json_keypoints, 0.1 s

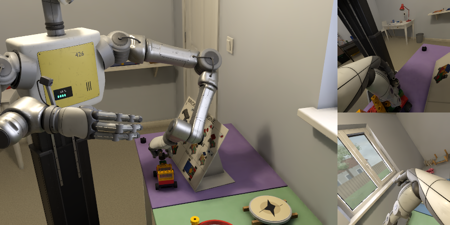R 636 -120 555, 22 94 -25, 97 -18 17, 104, tips 9 -10 133, 25 112 135, 7 113 135, -11 113 131. L 243 313 100, -17 29 -94, 87 50 0, 14, tips 16 -30 121, 21 -71 123, 7 -49 67, -11 -46 60. Base. Camera 1247 -519 879, -69 61 -40, 67 74 -4
{"right": {"points": [609.6, -233.4, 585.3, 576.1, -109.1, 544.6, 695.9, -131.5, 565.5], "thumb": [8.8, -9.9, 133.1], "index": [24.9, 112.2, 134.9], "middle": [6.5, 112.7, 135.3], "ring": [-11.4, 113.1, 131.4]}, "left": {"points": [262.6, 278.0, 213.0, 257.2, 321.3, 99.9, 228.0, 304.4, 99.9], "thumb": [16.4, -30.1, 121.3], "index": [21.1, -71.2, 123.3], "middle": [6.9, -49.0, 67.4], "ring": [-11.2, -46.4, 60.1]}, "base": [0.0, 0.0, 0.000]}

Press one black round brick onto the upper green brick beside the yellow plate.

{"right": {"points": [609.2, -233.3, 585.5, 575.6, -109.0, 544.8, 695.5, -131.3, 565.9]}, "left": {"points": [265.4, 279.0, 206.0, 255.1, 318.5, 92.7, 237.3, 308.3, 92.6], "thumb": [24.4, -50.1, 115.3], "index": [22.1, -50.9, 114.1], "middle": [6.9, -48.6, 67.7], "ring": [-11.2, -45.8, 60.4]}}
